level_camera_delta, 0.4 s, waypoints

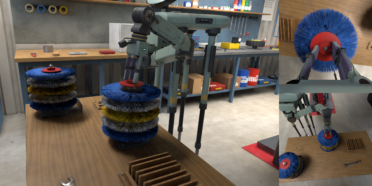R -21 217 880, -14 98 -10, -56 0 83, 39. Base. Camera 502, 1 31 95, 100 -4 0

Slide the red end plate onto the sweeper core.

R500510501500500500491 B500500500
